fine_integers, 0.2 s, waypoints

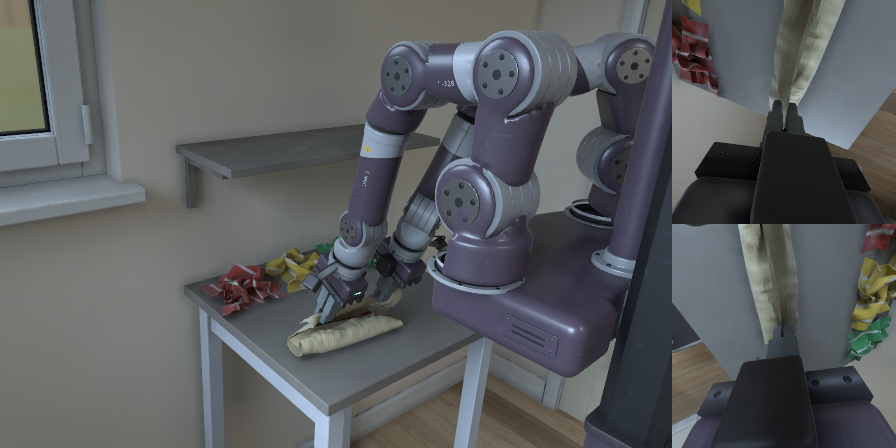R 370 34 871, 40 -1 -92, 92 -3 40, 2. L 382 177 871, 40 -1 -92, -92 5 -40, 9. Base. Camera -332 803 1407, 70 -63 -35, -66 -75 5
36971,3381,87122,20300,19544,4083,196,38167,17662,87062,-19479,20428,-4182,881,0,0,0

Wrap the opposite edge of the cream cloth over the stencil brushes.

36957,3338,87044,20306,19551,4074,13,38129,17687,87023,-19458,20399,-4252,0,13,0,-1
